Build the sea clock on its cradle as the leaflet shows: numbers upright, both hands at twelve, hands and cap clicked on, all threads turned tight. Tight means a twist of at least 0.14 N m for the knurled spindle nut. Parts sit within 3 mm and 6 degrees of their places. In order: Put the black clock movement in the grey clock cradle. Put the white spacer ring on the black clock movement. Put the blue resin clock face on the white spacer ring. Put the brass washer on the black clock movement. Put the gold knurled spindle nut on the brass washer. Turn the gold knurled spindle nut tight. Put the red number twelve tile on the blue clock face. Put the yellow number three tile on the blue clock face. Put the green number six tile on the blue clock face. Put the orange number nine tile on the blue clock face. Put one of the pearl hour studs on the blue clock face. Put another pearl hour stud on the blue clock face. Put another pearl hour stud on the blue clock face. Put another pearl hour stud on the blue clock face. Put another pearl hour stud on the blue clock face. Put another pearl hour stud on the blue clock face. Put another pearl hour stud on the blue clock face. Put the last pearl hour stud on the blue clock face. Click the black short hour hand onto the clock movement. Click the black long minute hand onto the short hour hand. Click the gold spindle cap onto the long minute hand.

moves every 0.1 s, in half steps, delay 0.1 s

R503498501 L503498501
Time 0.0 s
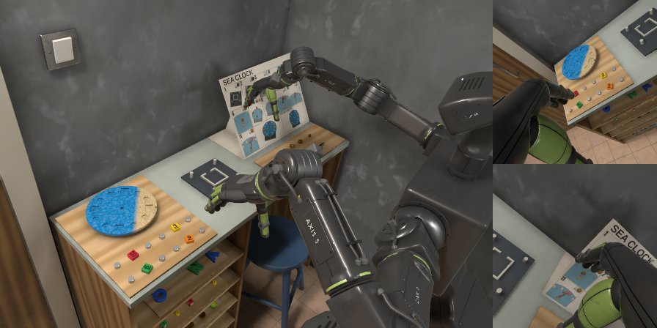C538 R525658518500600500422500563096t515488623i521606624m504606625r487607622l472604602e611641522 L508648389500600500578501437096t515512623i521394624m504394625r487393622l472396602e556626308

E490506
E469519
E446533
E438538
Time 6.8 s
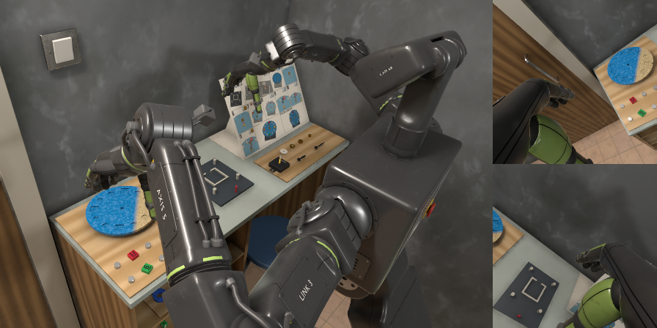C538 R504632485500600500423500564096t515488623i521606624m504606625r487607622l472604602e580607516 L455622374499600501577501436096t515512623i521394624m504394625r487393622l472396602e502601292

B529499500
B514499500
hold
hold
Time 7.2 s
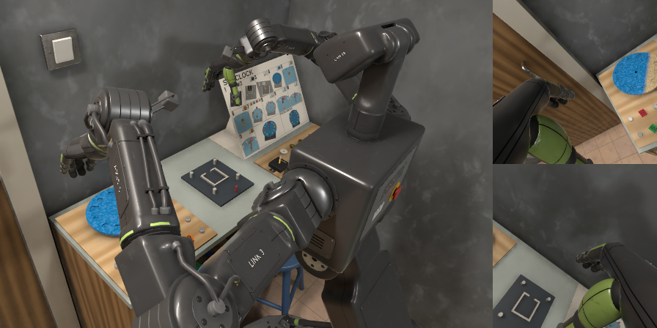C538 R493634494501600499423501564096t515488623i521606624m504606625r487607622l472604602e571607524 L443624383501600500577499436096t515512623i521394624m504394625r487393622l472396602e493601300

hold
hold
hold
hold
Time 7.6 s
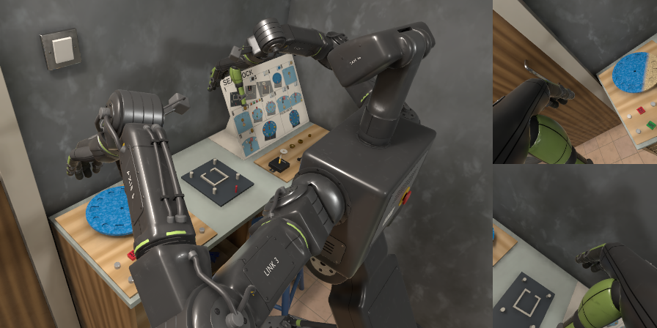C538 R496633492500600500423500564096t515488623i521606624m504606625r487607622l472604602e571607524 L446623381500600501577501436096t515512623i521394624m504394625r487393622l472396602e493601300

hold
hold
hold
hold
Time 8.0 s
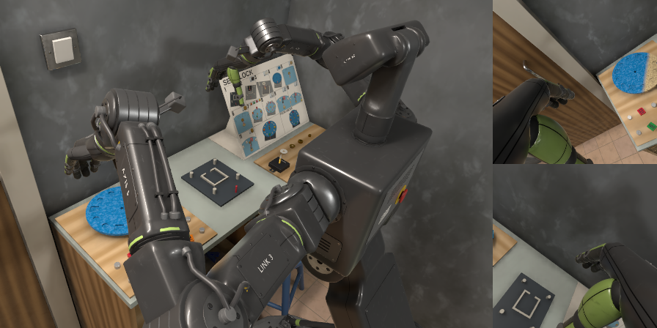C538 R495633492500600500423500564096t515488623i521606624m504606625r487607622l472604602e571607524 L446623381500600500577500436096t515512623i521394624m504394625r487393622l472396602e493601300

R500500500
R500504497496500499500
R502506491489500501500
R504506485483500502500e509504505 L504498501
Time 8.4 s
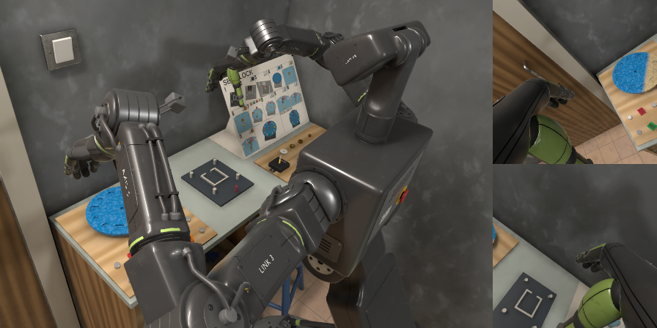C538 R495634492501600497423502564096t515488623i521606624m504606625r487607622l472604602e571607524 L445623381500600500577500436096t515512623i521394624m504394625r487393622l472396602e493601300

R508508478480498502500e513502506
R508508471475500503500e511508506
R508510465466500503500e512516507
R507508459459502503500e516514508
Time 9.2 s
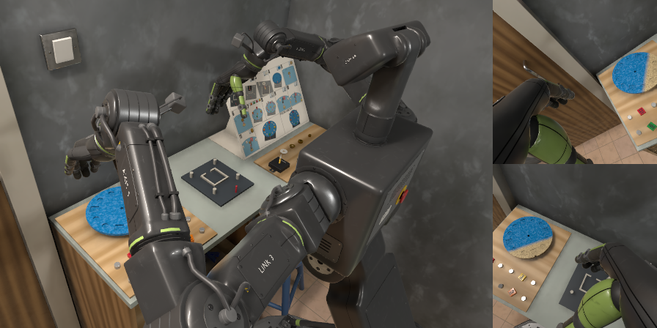C538 R497636473497584447424533556096t515488623i521606624m504606625r487607622l472604602e577612527 L445623381500600500577500436096t515512623i521394624m504394625r487393622l472396602e493601300

R516468443430514497500e528524510
R516458446425516493500e531522510
R515444453420518491500e534524509
R514430465412522487500e539524509
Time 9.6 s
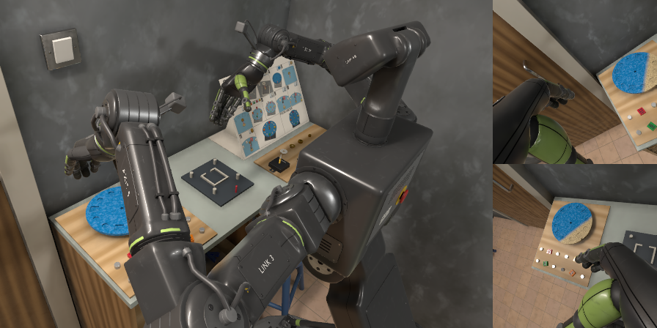C538 R499627460491545411431562538096t515488623i521606624m504606625r487607622l472604602e583616529 L445623381500600500577500436096t515512623i521394624m504394625r487393622l472396602e493601300

R509418479407526484500e542526509
R504410498406528479500e539526506
R501406521403528477500e541526507
R496406543399530472500e547522505
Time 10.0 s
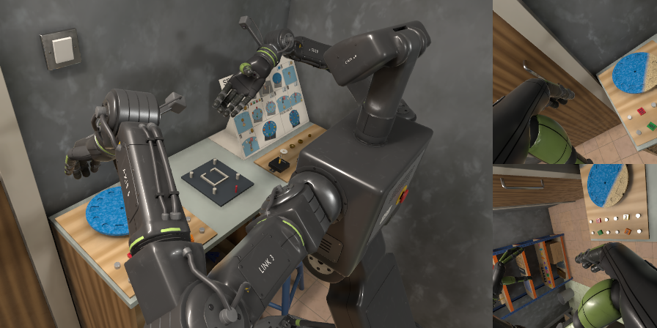C538 R499607456474482405445583499096t515488623i521606624m504606625r487607622l472604602e591621530 L445623381500600500577500436096t515512623i521394624m504394625r487393622l472396602e493601300

R491412568394532468500e547524502
R488424591391532465500e547520500
R486444612390532464500e548518498
R484464627390532461500
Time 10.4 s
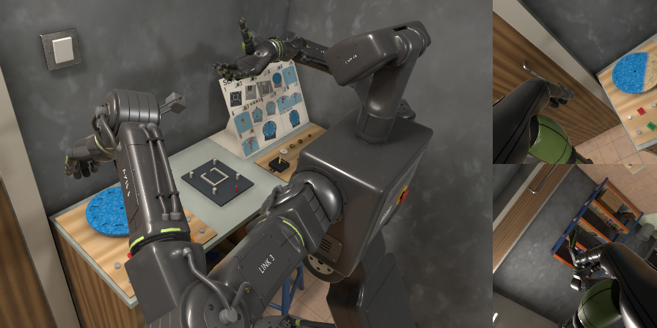C538 R496587474444432453458573445096t515488623i521606624m504606625r487607622l472604602e601626531 L446623381500600500577500436096t515512623i521394624m504394625r487393622l472396602e493601300

R486490631391530460500
R489506623395526463500
R488522604403520467500
R484530580413516470500
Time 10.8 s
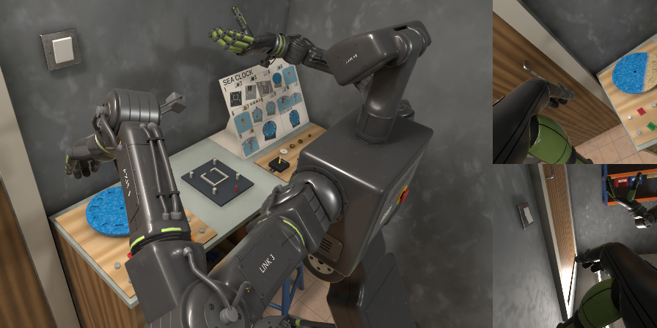C538 R491587504422442522457525413096t515488623i521606624m504606625r487607622l472604602e610629530 L446623381500600500577500436096t515512623i521394624m504394625r487393622l472396602e493601300

R480536566422516472500e490516500
R481548567429518470500e487524500
R491570580434524464500e494528498
R509590596439532458500e504530495
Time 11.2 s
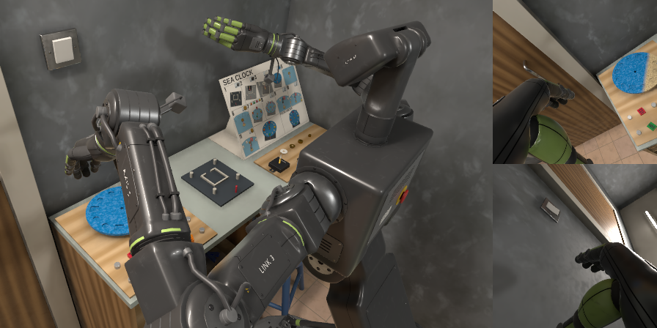C538 R487599522419483556446485417096t515488623i521606624m504606625r487607622l472604602e609632530 L446623381500600500577500436096t515512623i521394624m504394625r487393622l472396602e493601300

R529608597444532452500e511530493
R547618582448528447500e519530492
R560616559452522448500e518526491
R569612536455516448500e520524491
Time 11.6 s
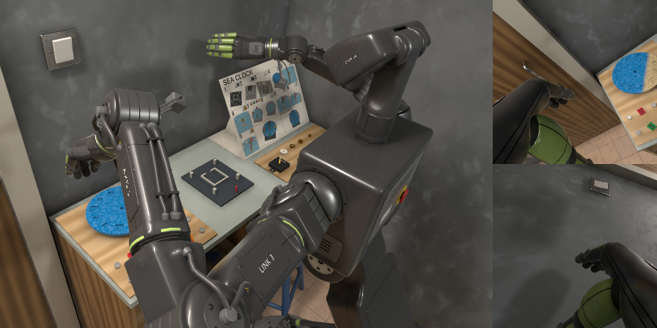C538 R495625541437537568423479440096t515488623i521606624m504606625r487607622l472604602e611639528 L446623381500600500577500436096t515512623i521394624m504394625r487393622l472396602e493601300

R574604517457510449500e518522491
R577592501460502451500e518520491
R578580487460496454500e518520491
R580566478462494458500e518518491
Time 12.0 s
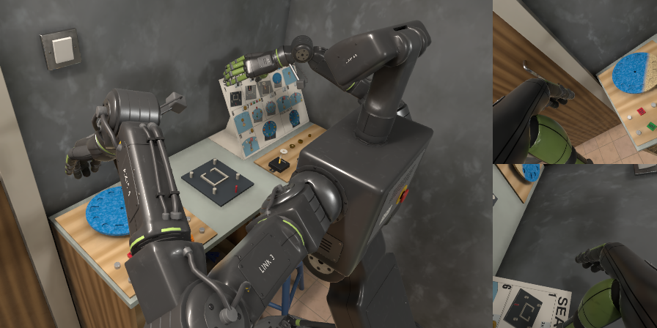C538 R509646544458572555415490448096t515488623i521606624m504606625r487607622l472604602e616644526 L446623381500600500577500436096t515512623i521394624m504394625r487393622l472396602e493601300

R578554471466490462500e516512493
R575542468468486466500e514510493
R571530467470484470500e511510493
R568520468475484474500e511508493
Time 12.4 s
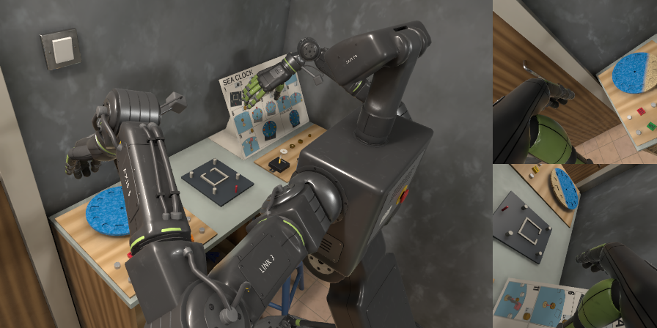C538 R527660537479593530418500443096t515488623i521606624m504606625r487607622l472604602e620647524 L446623381500600500577500436096t515512623i521394624m504394625r487393622l472396602e493601300

R563514471478484477500e509508495
R554508475480486481500e508506496
R547504477481486485500e507508495
R541502482485488487500e505504497
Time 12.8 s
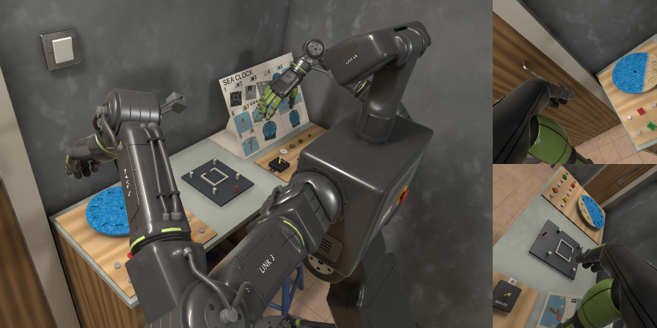C538 R542664529493599510426502432096t515488623i521606624m504606625r487607622l472604602e623649523 L446623381500600500577500436096t515512623i521394624m504394625r487393622l472396602e493601300

R533500485488490490500e505502497
R524500489491492492500e504502498
R516498493494494495500e501502498
R511498496e500502500
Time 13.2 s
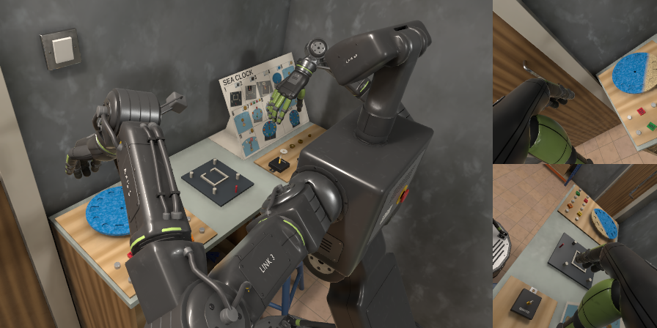C538 R549664525499600501432500427096t515488623i521606624m504606625r487607622l472604602e625649522 L446623381500600500577501436096t515512623i521394624m504394625r487393622l472396602e493601300

hold
hold
hold
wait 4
R500500497
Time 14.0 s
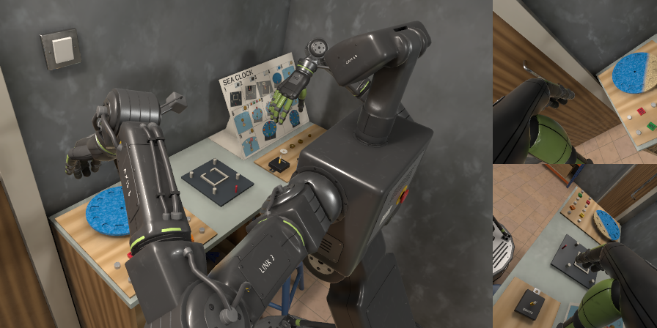C538 R550664525500600500432500427096t515488623i521606624m504606625r487607622l472604602e625649522 L446623381500600500577500436096t515512623i521394624m504394625r487393622l472396602e493601300

hold
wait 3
Ri501500500r500489501l500498501
Ri502500500m501500500r500458494l502476507
Ri502500500m502500500r502437467l506446496
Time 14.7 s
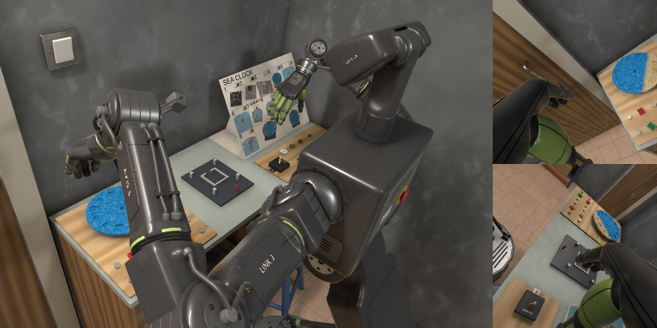C538 R550664525500600500432500427096t515488623i521606624m504606625r488604622l472604603e625650522 L446623381500600500577500436096t515512623i521394624m504394625r487393622l472396602e493601300

Rm502500500r503449448l507439468
Rr502477457l505462455
Rl501490466
Rl500501484
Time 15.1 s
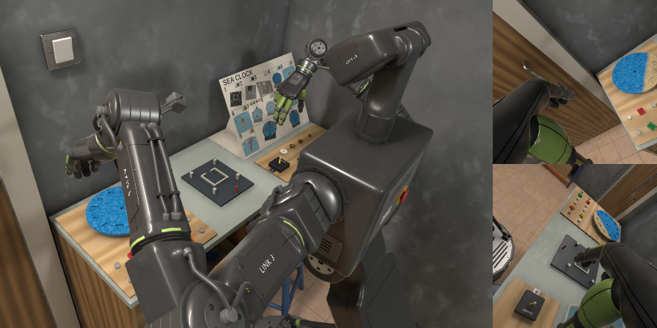C538 R550664525500600500432500427096t515488623i523606624m506606625r490539575l479538577e625650522 L446623381500600500577500436096t515512623i521394624m504394625r487393622l472396602e493601300

Rt500501500i501499500m500499500r500501495
R501512498t500505501i501493501m500495500l501500496
R501534498i500493501
R501562498t500506501m500495500
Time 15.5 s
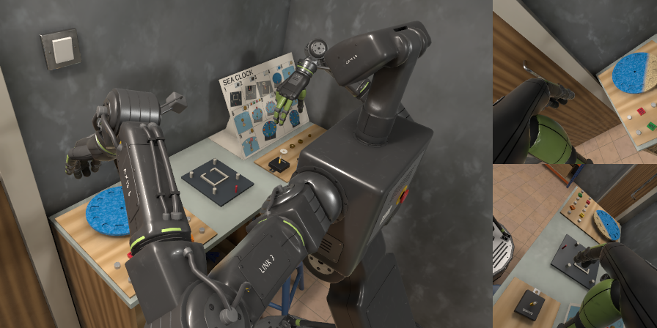C538 R550665525500600500432500427096t515489623i524603625m506605625r490540567l479539561e625650522 L446623381500600500577500436096t515512623i521394624m504394625r487393622l472396602e493601300

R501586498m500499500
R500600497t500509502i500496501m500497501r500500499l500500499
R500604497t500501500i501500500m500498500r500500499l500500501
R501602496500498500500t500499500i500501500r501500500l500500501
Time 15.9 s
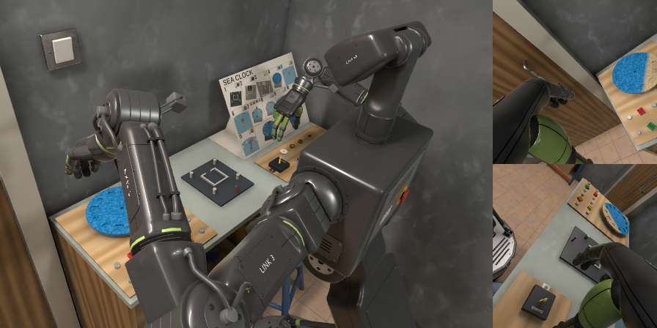C538 R550683524500600500432500427087t515497625i523598626m506601625r490540566l479539559e629655518 L446623381500600500577500436096t515512623i521394624m504394625r487393622l472396602e493601300

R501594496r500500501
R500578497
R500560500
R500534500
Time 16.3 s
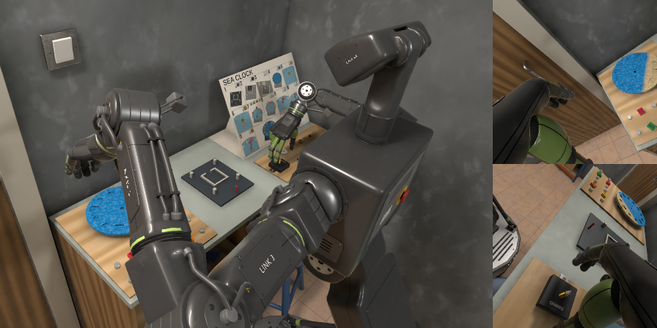C538 R550703524500600500433500426088t515496625i524599626m506599625r490540566l479539560e630662514 L446623381500600500577501436096t515512623i521394624m504394625r487393622l472396602e493601300

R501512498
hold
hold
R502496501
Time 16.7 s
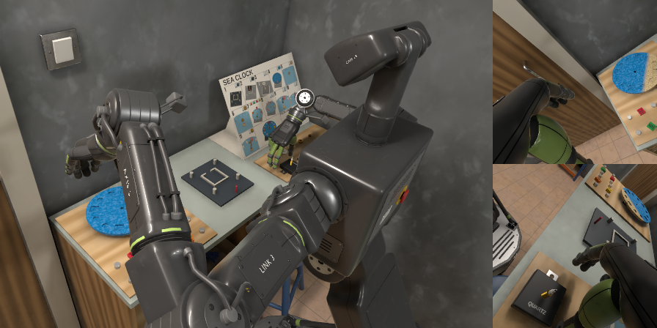C538 R550708524500600500433500426088t515496625i524599626m506599625r490540567l479539560e630664513 L446623381500600500577501436096t515512623i521394624m504394625r487393622l472396602e493601300

R508484499500502500500
R518474497500504500500
R536480494500506500500
R550496492499506502500
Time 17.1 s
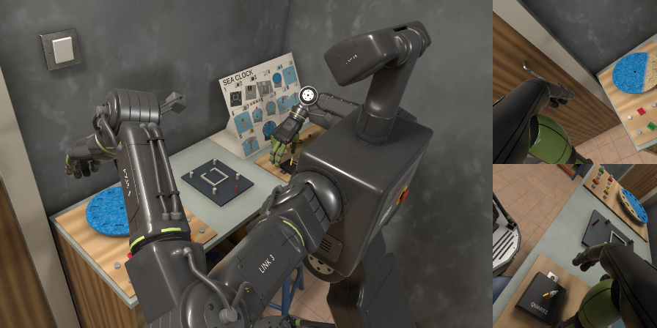C538 R552705523500600500431500427088t515496625i524599626m506599625r490540567l479539560e632662513 L446623381500600500577500436096t515512623i521394624m504394625r487393622l472396602e493601300

R542512493499506502500
R524522496
R508516499
hold
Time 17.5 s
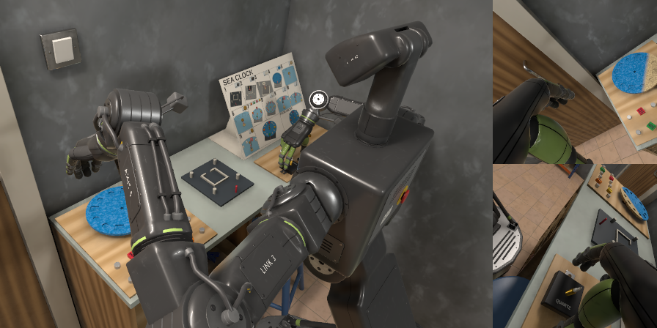C538 R560708522499600499429499430088t515496625i524599626m506599625r490540567l479539560e641657510 L446623381500600500577501436096t515512623i521394624m504394625r487393622l472396602e493601300

hold
hold
R497508497501500498500
R493518496
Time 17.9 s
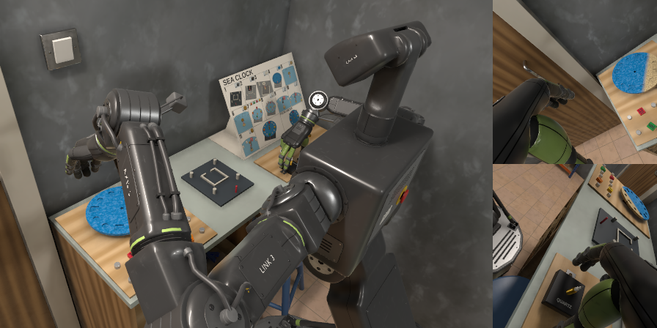C538 R560708522500600500429500430088t515496625i524599626m506599625r490540567l479539560e641657510 L446623381500600500577501436096t515512623i521394624m504394625r487393622l472396602e493601300

R494522498
R498518499
R500518500
R503522500
